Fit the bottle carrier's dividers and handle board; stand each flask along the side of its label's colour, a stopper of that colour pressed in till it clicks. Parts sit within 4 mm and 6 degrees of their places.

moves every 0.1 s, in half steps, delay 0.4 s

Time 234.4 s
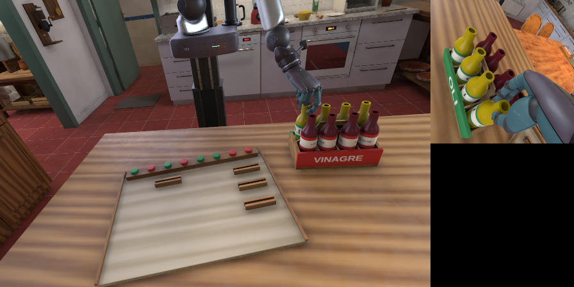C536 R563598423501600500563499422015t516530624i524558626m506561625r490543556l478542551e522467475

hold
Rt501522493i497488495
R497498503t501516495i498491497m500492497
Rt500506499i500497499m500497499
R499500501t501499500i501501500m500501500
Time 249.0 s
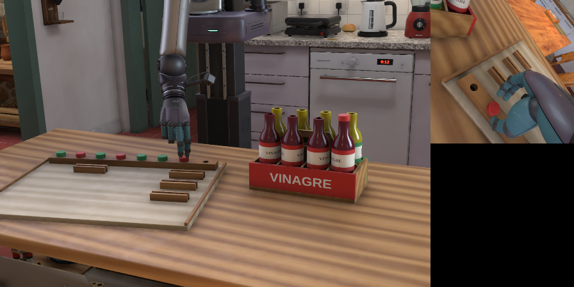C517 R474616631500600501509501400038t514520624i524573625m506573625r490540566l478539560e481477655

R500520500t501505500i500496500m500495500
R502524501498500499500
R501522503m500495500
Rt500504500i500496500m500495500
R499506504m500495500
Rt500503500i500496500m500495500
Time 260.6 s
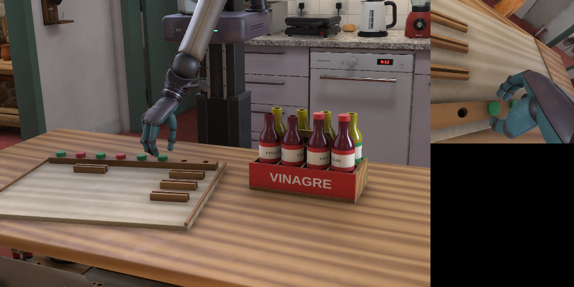C517 R460616635500600501426501432039t515520624i524573625m506574625r490541566l479539560e514484656

Ri500496500m500495500
Rt500503500i500495500m500495500
Rt500504500i500495500m500495500
Rt500504500i500495500m500495500
Rt499500500i500495500m500499500
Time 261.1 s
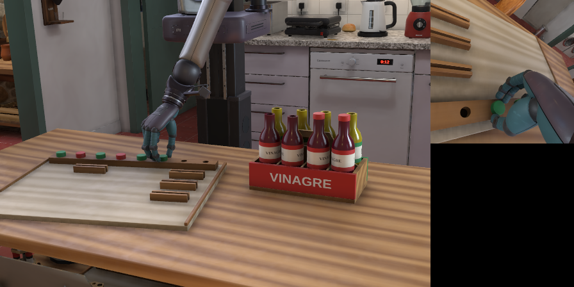C517 R460620635500600501426500432027t515525624i524567625m506567625r490541566l479539560e515489655

Rt500501500i499499500m500499500
Rt500510498i499497499m500495498r500500499l500501499
Rt502519494i498494497m500491496r500500497l500500497
R499498504t502525492i498490496m499489495l501500497
R499484502r500500497l501500497
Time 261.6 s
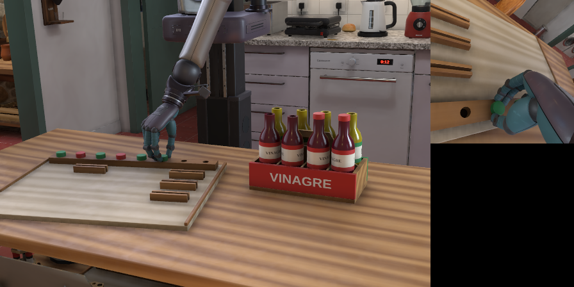C517 R460620635500600500426500432021t515526625i524562626m506562626r490541566l479539560e515489655

R502464501i498489497m499488495r499500497l501501497
R514438497
R530416490498496499500r500500497l500500498
R555406478498490499500r500501497l500500498
R579404468500484500500
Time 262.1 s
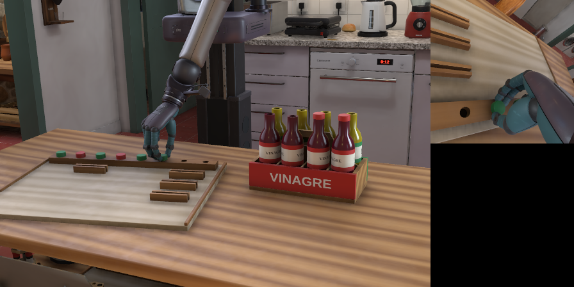C517 R460619635500600501426500432018t515529624i523562625m506561625r491541563l479539556e515488656

R599410460500478500500m500489495r500501497l500501498
R609416456500472500500
R613424455500468500500
R617428452500466500500i499489496r499501499l500501499
R619432451498464499500
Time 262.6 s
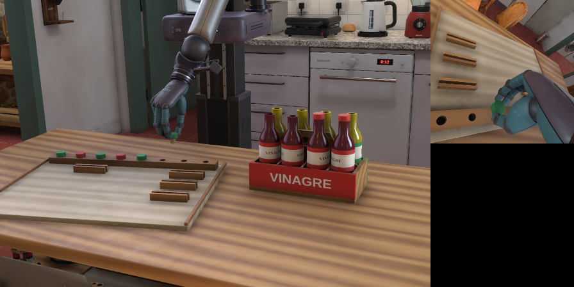C517 R470602630500600500430500428018t515529624i523562625m505561625r490541559l479540553e521473664

R621436452498462499500
R621438452498462499500
R624440451500460500500
R625444451500458500500
R625448451498458499500
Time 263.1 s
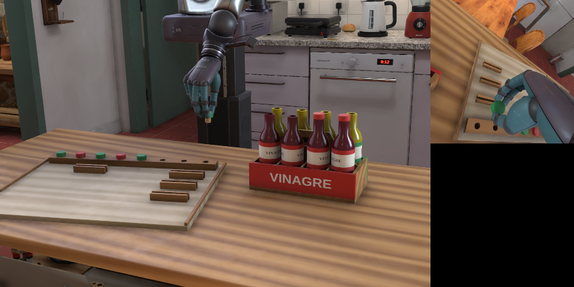C517 R494587620500600500449499414017t515529624i524561625m506561625r490542556l478541551e533460679

R627452452498458499500
R627456452498458499500
R629462453498456499500
R631468454498458499500
R633476454498460499500
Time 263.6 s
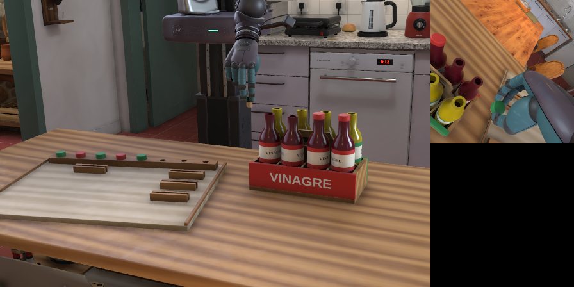C517 R520575609500600499477499403017t515529624i524561625m506561625r490542556l478541551e536453689

R637484456500460500500
R636498458500462500500
R633508461498466499500
R617522468498474499500
R597530475498480499500
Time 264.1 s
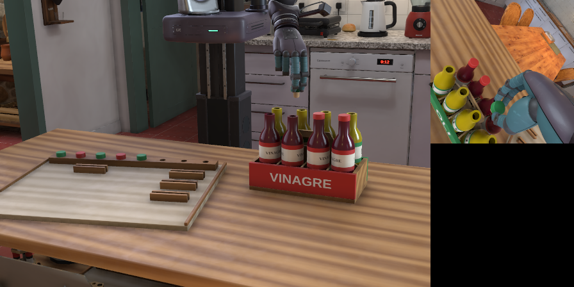C517 R548568599500600498507499400017t515529624i524561625m506561625r490542556l478541551e535453688

R565536486t500522492r500501499
R537534493
R515524499
hold
hold
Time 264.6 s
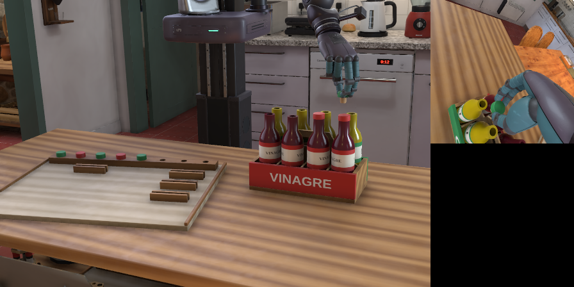C517 R573572591499600498528499404017t515529624i524561625m506561625r490542556l478541551e538462682

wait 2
R499500504t502522493
R500500504
R501502503
R501502503
R499502502
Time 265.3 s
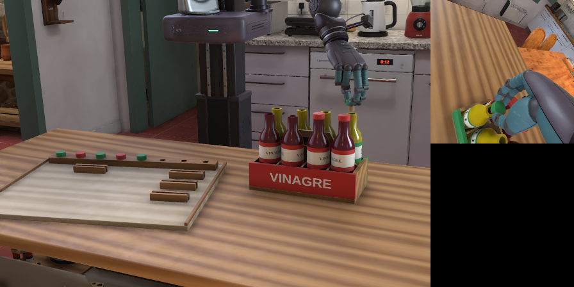C517 R577576590500600498529498404017t514529624i524561625m506561625r490543556l478541551e541467680

R499504504
R499506504
R499510504
R499510504
R499512502
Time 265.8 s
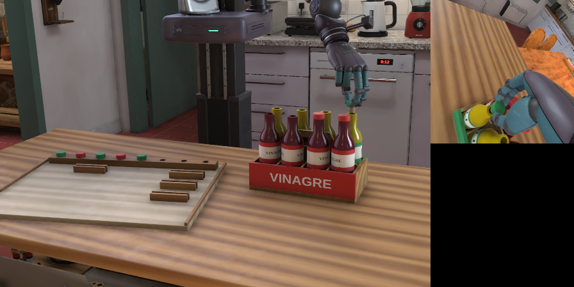C517 R577577590500600498529498404017t514529624i524561625m506561625r490543556l478541551e541468680

R499510502
R499510504
R499510504t503522493
R499512504
R499512504
